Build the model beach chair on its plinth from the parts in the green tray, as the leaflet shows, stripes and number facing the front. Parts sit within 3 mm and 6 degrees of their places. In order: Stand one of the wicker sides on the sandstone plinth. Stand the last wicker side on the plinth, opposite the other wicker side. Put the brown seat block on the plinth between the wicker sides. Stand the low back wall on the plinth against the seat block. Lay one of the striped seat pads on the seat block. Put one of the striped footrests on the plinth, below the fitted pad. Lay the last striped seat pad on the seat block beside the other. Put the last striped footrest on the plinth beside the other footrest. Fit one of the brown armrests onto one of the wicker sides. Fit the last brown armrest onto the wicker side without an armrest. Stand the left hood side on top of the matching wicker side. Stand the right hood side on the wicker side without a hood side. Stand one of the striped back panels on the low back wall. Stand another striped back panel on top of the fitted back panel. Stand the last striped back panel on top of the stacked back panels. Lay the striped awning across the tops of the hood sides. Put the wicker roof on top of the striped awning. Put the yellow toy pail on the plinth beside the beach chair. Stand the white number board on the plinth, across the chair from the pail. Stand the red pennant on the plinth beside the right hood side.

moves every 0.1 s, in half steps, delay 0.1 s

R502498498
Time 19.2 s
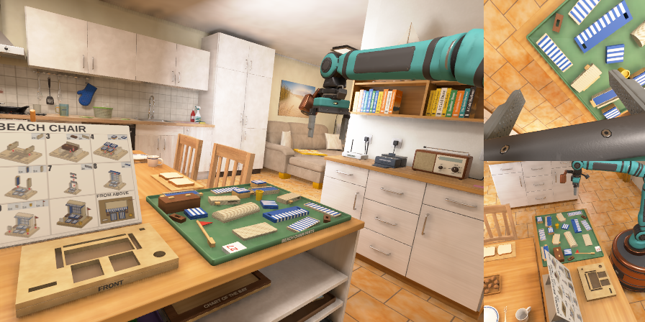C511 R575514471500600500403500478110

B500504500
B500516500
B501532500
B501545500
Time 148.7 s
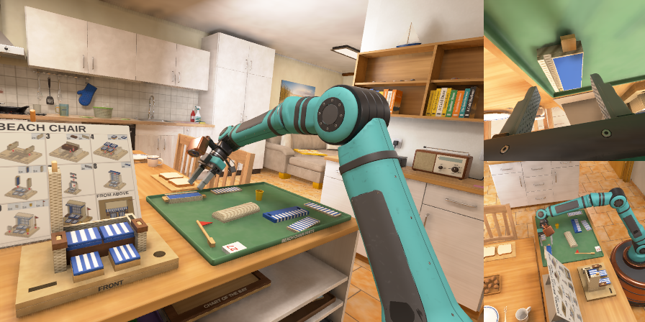C511 R463570481446573459560500420066

R504502501495500507500
hold
hold
hold
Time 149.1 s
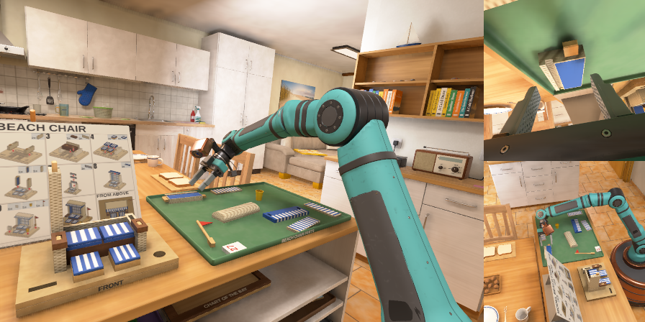C511 R463570481443571458560500420066

R506508497500506500500
R507518497500510500500
R509530494500512500500
R506534497
R504536497
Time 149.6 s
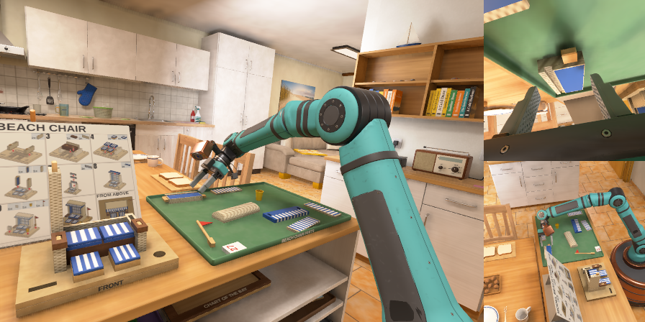C511 R464574481441571460556500417066

R502530500500502500500
R502518498
R504508497500502500460
R504500497500500500460
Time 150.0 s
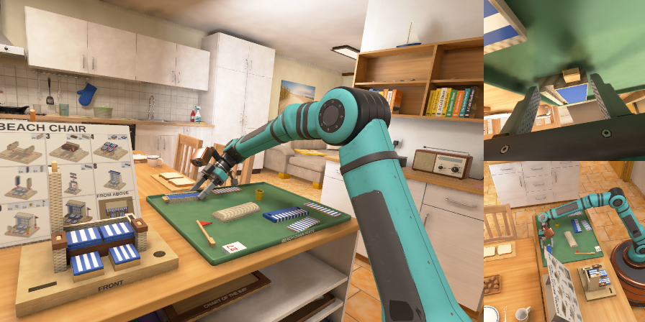C511 R464579481441571461555500417066

R502498500500500500460
R502498500500500500490
R502494500500500500490
R502482498500500500490
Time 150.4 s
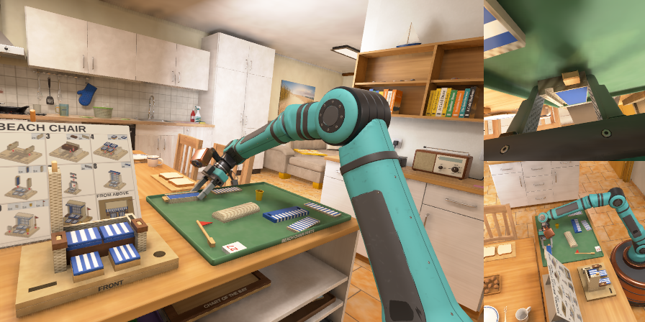C511 R464579481441571461555500417055

R501462496
R501432486504500497500
R500408469507500493500
R501390439512498486500
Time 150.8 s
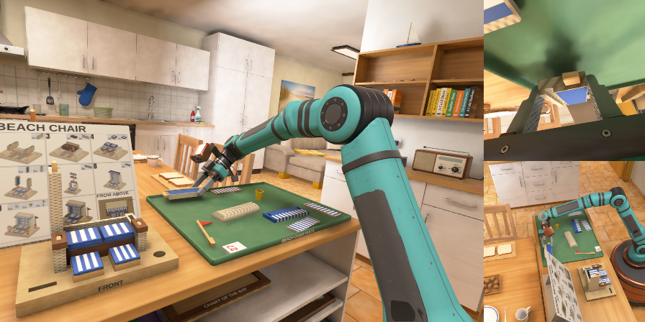C511 R464571479442572462555500417055

R499384409516498479500
R498390380521498474500
R499402364525498469500
R498416352526496465500
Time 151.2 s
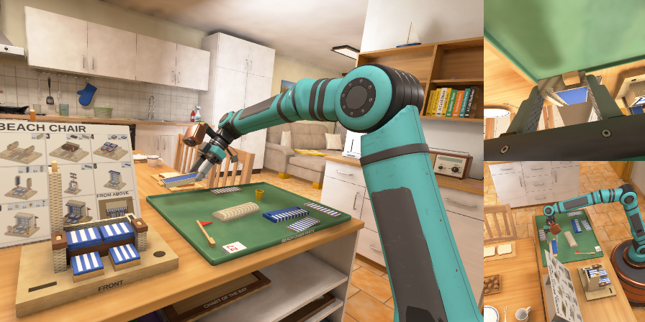C511 R463554463453583470556501417055

R500428347526496463500
R499438342527496460500
R500446339527496460500
R500456339527496460500
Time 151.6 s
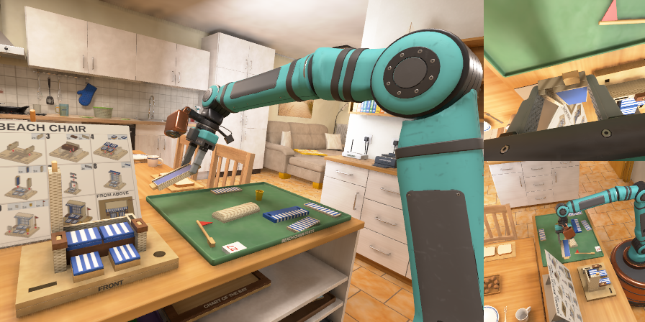C511 R463544438473595483558502419055

R499466343526496463500
R500482358524496465500
R499496378519496470500
R501516410514496477500
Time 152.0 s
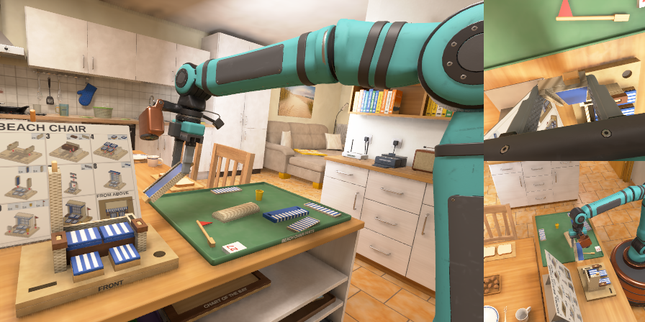C511 R463541414493600496560501420055

R501532443508498486500
R501538471
R502534487
R503520493500500500500
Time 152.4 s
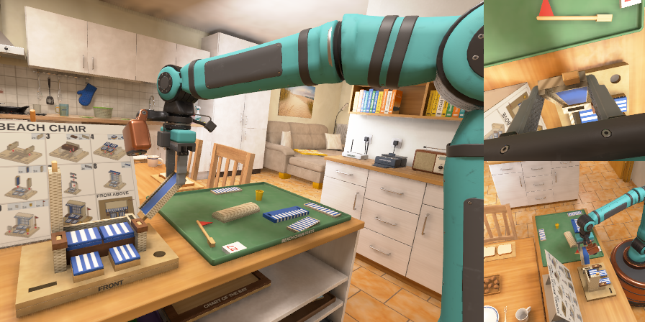C511 R462546407500600500561500421055

R503510495
hold
hold
hold
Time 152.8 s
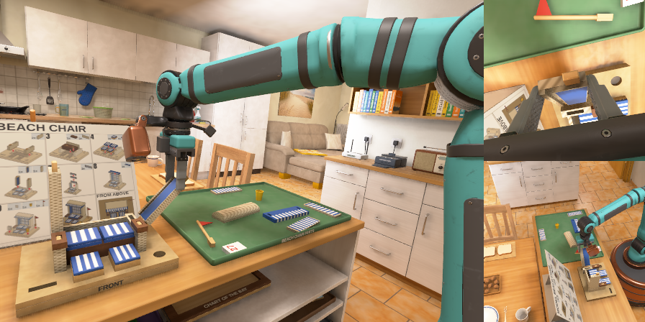C511 R463548407500600500561500421055

R495496493500500500508
R487492486
R475480476
R463468468
R452458460
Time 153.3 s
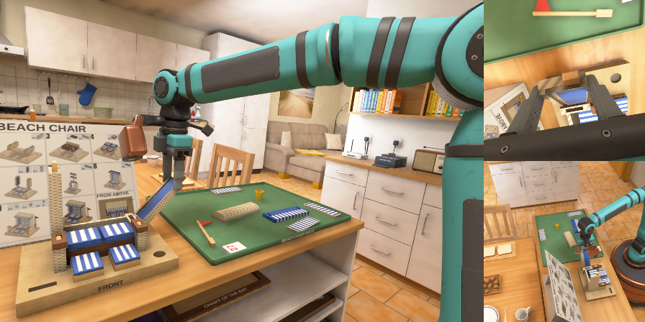C511 R460547405500600500561500421056

R440458452
R440466452
R447474455
R461482467
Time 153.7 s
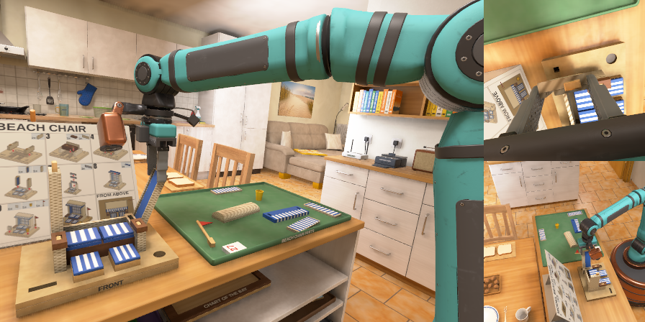C511 R451541398501600500561500421056

R473486477500500502490
R485480487
R492468491
R488460488502500498500
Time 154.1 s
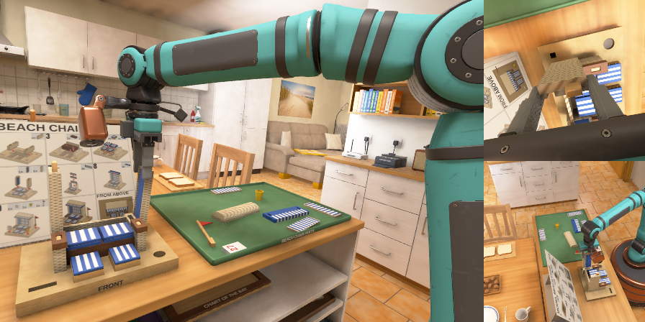C511 R446539394501600501561500421056

R482460481505500493500
R478474480508500490500
R478486480508500490500
R485494487
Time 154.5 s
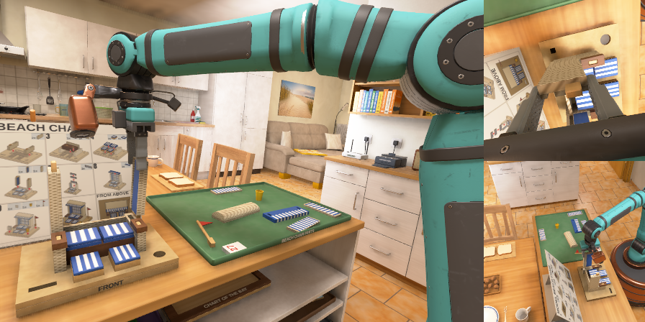C511 R443534392504600503561500421056

hold
hold
R502496498
hold
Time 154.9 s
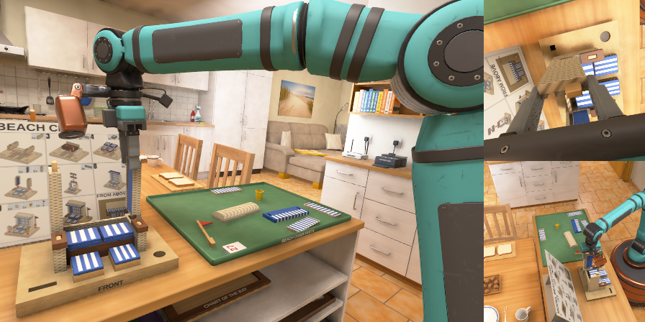C511 R441533391506600505561500421056

hold
R502498498
R499500496
R499504496
R499508496
R502510498
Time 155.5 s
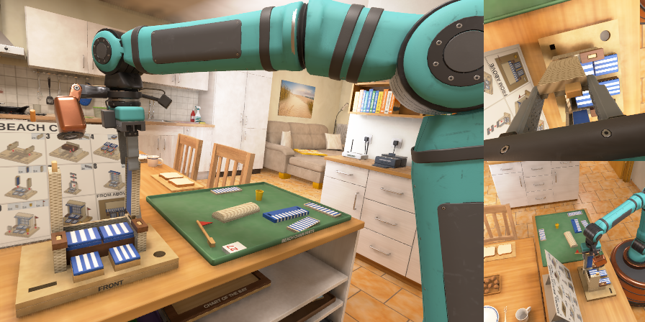C511 R441534390506600505561500421056

R504512497
R504512497
R504512497
R502510498500498500500
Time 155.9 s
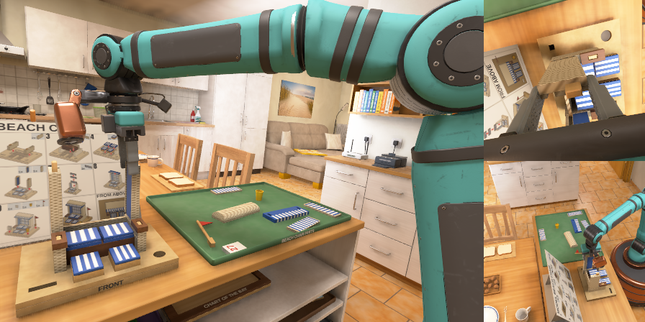C511 R441537390506600505561500421056

R502506500
hold
hold
hold
R502498498500500500510
